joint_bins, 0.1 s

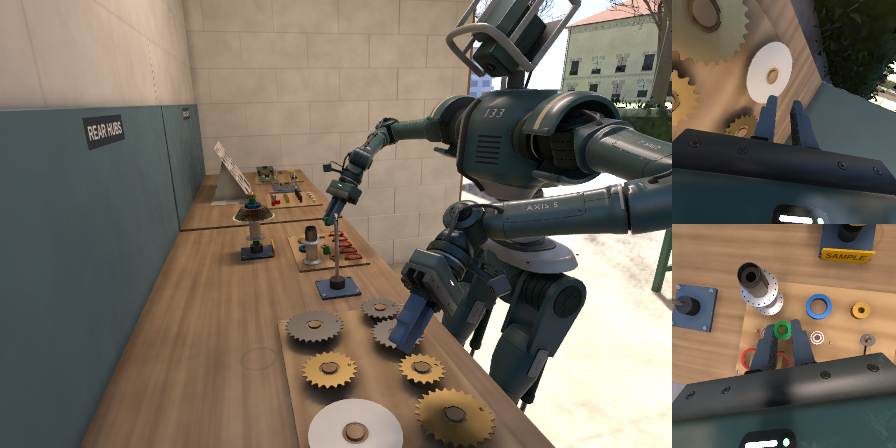R joints 73 74 -92 129 49 -53 47, 441 -250 110, 54 19 -82, 34 -94 1, 18. L joints 68 79 -88 121 24 -69 1, 484 420 129, 66 38 -64, 56 32 77, 18. Torso joints 465. Base. Camera 682 866 453, -22 -93 -30, -97 24 -2

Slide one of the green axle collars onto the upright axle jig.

131 114 133 129 129 114 138 1 128 128 128 128 128 128 128 43 128 128 128 128
